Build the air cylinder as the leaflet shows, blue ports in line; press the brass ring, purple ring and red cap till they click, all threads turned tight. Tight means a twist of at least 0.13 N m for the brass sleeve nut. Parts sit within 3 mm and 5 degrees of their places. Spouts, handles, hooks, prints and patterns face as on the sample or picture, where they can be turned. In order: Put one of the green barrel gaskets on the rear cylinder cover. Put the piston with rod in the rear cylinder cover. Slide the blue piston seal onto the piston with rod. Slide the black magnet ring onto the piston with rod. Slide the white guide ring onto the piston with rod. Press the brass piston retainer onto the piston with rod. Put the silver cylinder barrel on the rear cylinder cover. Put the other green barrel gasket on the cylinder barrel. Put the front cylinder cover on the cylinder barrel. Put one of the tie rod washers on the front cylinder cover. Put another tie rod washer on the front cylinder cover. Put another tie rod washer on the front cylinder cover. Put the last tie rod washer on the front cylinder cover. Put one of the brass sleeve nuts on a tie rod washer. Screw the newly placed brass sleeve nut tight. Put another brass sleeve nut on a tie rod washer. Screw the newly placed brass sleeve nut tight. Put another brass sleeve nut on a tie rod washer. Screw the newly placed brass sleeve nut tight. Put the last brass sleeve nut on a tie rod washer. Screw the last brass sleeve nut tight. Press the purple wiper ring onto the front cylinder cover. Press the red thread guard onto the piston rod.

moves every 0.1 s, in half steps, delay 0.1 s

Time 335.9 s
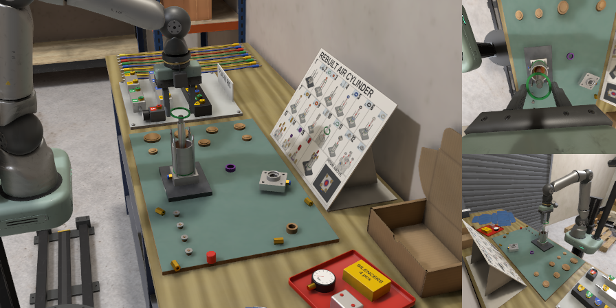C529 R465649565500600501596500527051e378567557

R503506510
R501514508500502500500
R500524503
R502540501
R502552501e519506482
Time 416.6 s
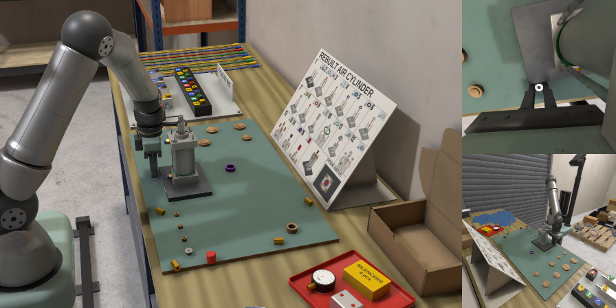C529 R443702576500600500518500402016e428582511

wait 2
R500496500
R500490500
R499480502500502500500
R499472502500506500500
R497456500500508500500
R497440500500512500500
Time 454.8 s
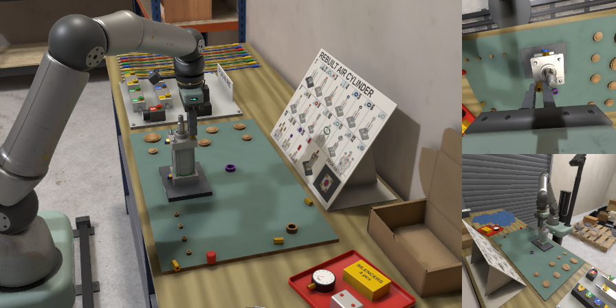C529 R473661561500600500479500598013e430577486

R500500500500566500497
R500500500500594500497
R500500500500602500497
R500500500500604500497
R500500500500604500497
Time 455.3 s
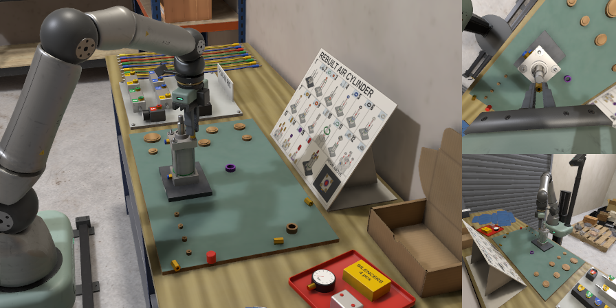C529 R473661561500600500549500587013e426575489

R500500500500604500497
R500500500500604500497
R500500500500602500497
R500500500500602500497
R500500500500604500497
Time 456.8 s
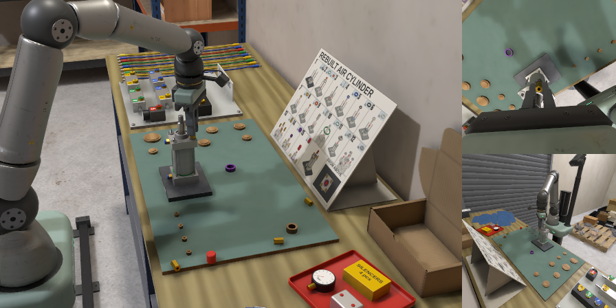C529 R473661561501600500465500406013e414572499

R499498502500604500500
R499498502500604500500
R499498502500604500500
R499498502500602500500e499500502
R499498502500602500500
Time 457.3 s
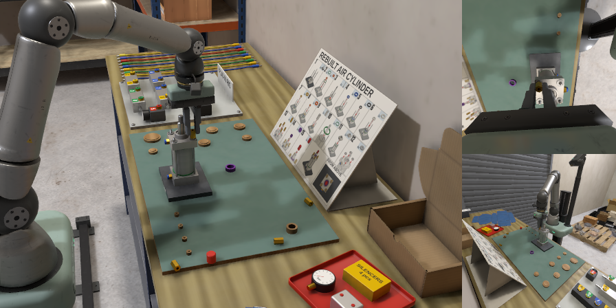C529 R473661561500600499402500478013e412572502

R499498502500580500500
R499498502500538500500
hold
hold
R499498502500500500510
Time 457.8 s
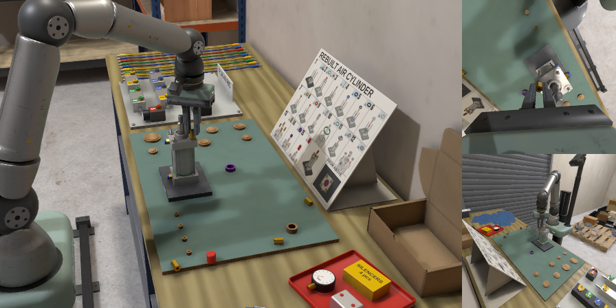C529 R473661561500600499403500525013e412572502

R499498502500500500507
hold
hold
R501500498500492500500
R501500498500454500500
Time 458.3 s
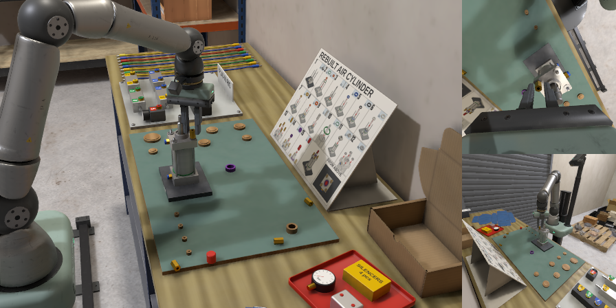C529 R473661561500600499403500524020e412572502

R500502500500414500500
R500502500500398500500
R500500500500396500500
R500500500500396500500
R500500500500396500500
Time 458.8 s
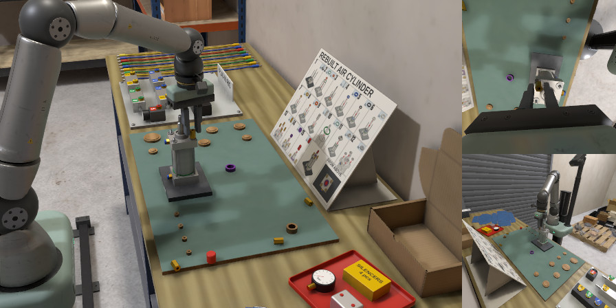C529 R473661561501600500417500444020e413572501

R500500500500394500500
R500500500499394502500
R500500500499396502500
R501500498500396500500
R501500498500396500500
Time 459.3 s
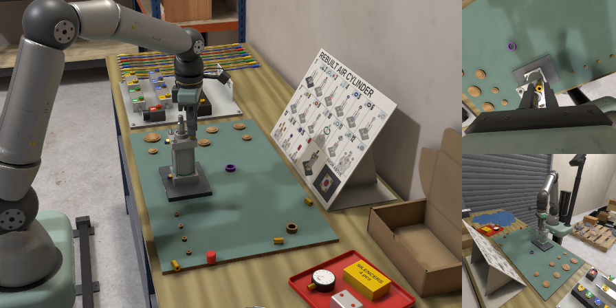C529 R473661561500600500503500400020e415572499

R500500500500396500500
R499500502500394500500
R498500499500394500500
R500500500500396500500
R500500500500396500500e518504486
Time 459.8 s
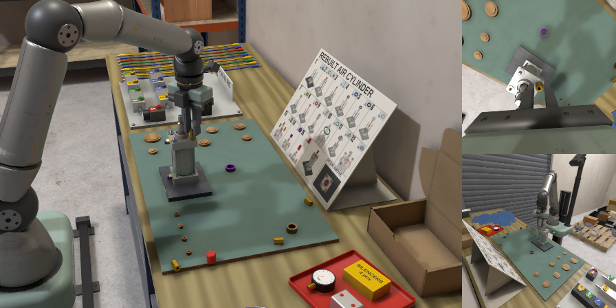C529 R473661561500600500586500449020e417573496

R500500500500396500500
R500500500500396500500
R499500502500394500500
R500500500500394500500
R501500498500396500500
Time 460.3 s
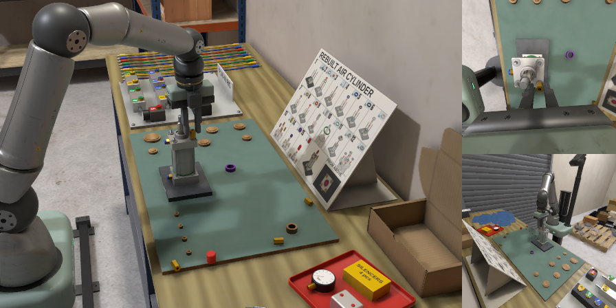C529 R473661561500600500589500546020e422574492

R500500500500396500500
R500500500500396500500
R500500500500396500500
R500500500500394500500e529512479
R500500500500402500500
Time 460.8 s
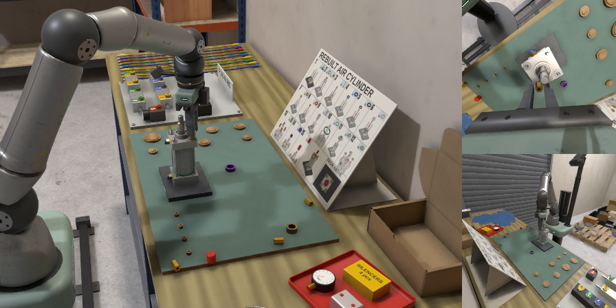C529 R473661561500600500509500600020e427575488

R500500500500440500500
R500500500500480500500
hold
hold
R500500500500500500496
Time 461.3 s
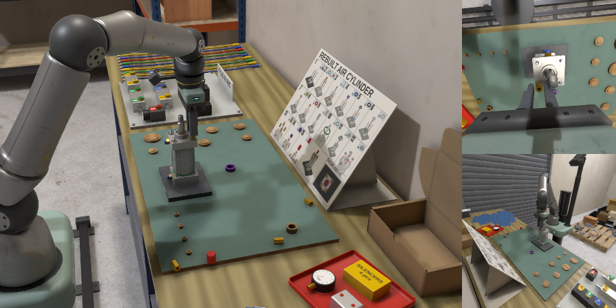C529 R473661561500600500472500596020e430577486

hold
R500500500500500500496
hold
R500500500500502500497
hold
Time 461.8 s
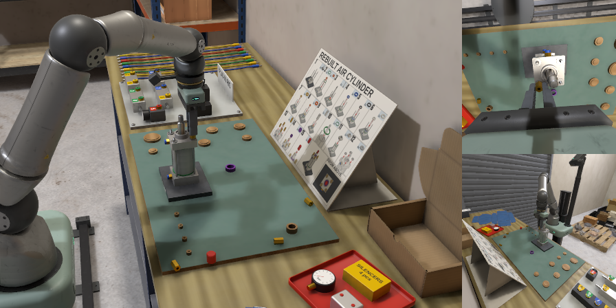C529 R473661561500600500472500596013e430577486

R500500500500508500497
R500500500500544500497
R500500500500584500497
R500500500500600500497
R500500500500604500497
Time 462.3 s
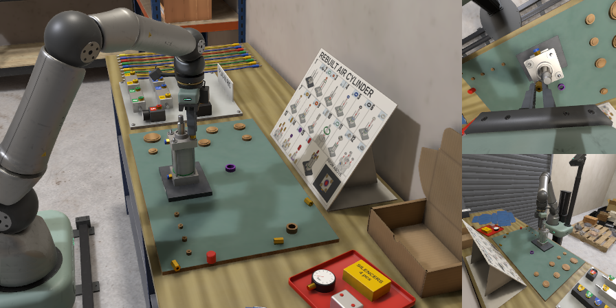C529 R473661561499600500516500599013e428576487

R500500500500606500497
R500500500500606500497
R500500500500604500497
R500500500500604500497
R500500500500606500497
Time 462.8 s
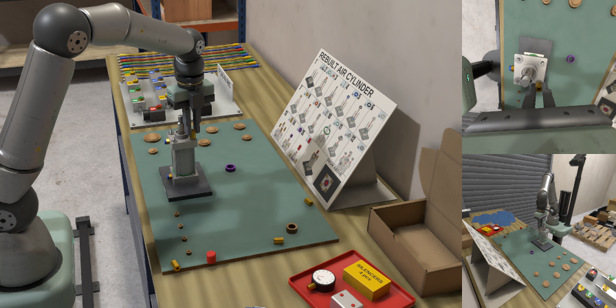C529 R473661561500600501592500540013e422574492

R500500500500606500497
R500500500500604500497
R500500500500604500497
R498500499500604500497
R498500499500600500497
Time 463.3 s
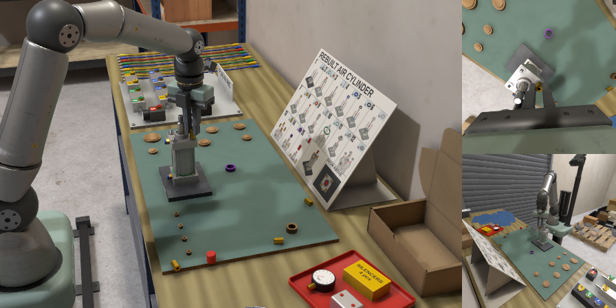C529 R473661561501600501582500443013e418573496

R498500499499576502506
R498500499499550502500
R498500499500536500500
R498500499500534500500
R498500499500534500500
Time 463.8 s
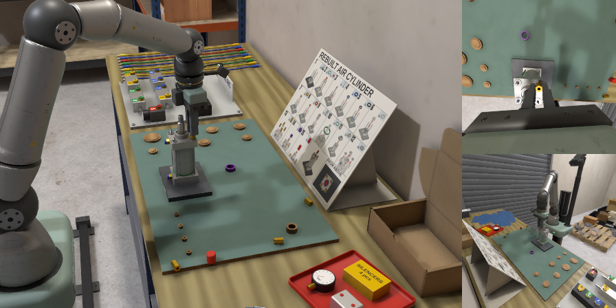C529 R473661561501600500537500407013e416572497

R498500499500538500500
R497500500500564500500
R497500500500592500500
R497500500500602500500
R497500500502604501500
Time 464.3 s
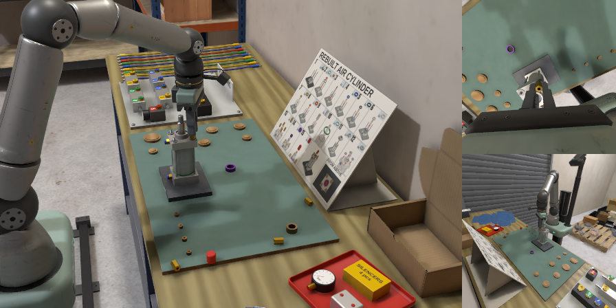C529 R473661561501600500476500403013e414572499

R499500502502604501500
R499500502500604500500
R499500502500606500500
R499500502500606500500
R499500502500604500500
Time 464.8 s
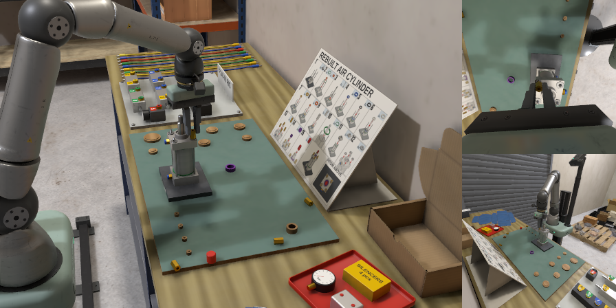C529 R473661561500600499405500468013e412572502

R499500502502598501500e499500502
R499500502502560501500
R499500502500520500500
hold
hold
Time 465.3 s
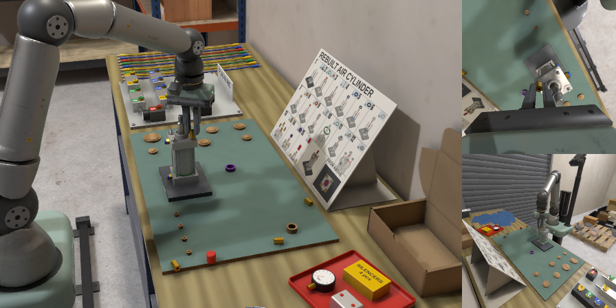C529 R473661561500600499403500525013e412572503

R499500502500500500510
R499500502500500500507
hold
hold
R501500498500492500500
R501500498500454500500
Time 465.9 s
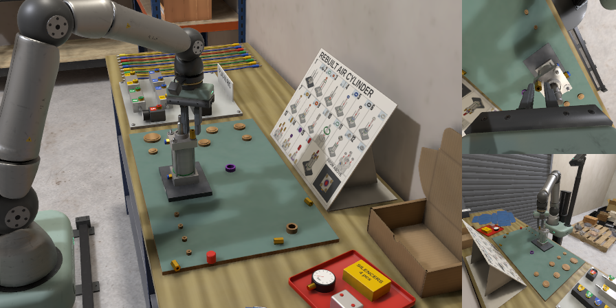C529 R473661561500600499403500525020e412572503

R500500500500414500500
R500500500500398500500
R500500500500396500500
R501500498500396500500
R500500500500396500500
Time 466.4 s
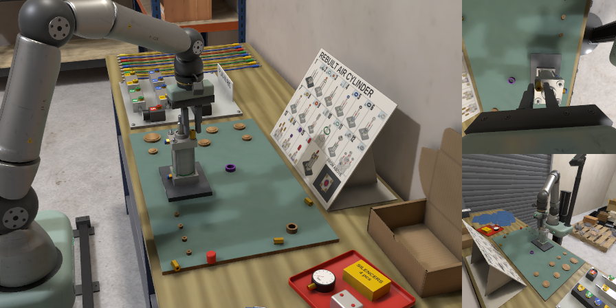C529 R473661561501600500412500453020e413572501

R500500500500396500500
R500500500499394502500
R500500500499394502500
R500500500500396500500
R500500500500396500500
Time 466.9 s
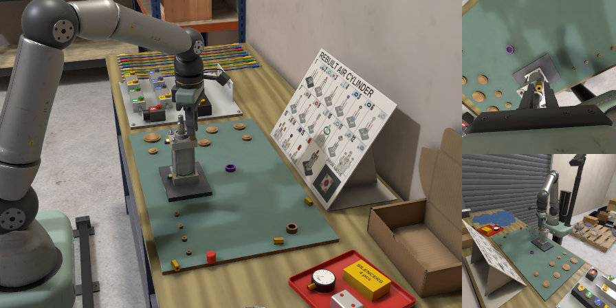C529 R473661561500600500493500400020e415572499

R500500500500396500500
R500500500500394500500
R500500500500394500500e515504487
R500500500500396500500
R500500500500396500500
